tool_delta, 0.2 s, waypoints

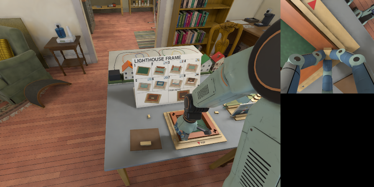R 223 614 293, 3 100 -3, -91 1 -42, 6, tips 0 -11 146, 10 6 146, -8 5 145. Base. Camera 660, 0 72 70, 100 0 0

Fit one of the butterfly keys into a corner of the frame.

R500500503501500499498t500499500i501501500m499501500 B500500500
